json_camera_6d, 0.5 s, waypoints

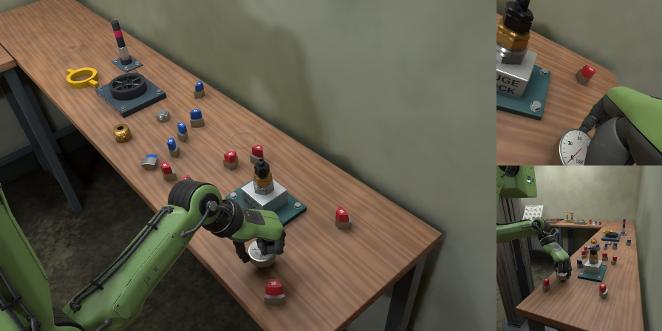R 28 167 878, 9 74 66, 95 -26 17, 33, tips 15 13 124, 15 79 126, 6 44 74, -10 40 66. Camera 1598, -9 -74 -66
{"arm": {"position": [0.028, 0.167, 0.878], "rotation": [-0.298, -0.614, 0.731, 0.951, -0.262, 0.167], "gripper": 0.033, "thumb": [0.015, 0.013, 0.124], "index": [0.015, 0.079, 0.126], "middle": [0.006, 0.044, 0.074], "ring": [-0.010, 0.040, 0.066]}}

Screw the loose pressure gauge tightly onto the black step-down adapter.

{"arm": {"position": [0.025, 0.146, 0.861], "rotation": [-0.263, -0.622, 0.737, 0.961, -0.239, 0.141], "gripper": 0.017, "thumb": [0.015, 0.030, 0.122], "index": [0.016, 0.063, 0.123], "middle": [0.006, 0.044, 0.069], "ring": [-0.010, 0.040, 0.060]}}
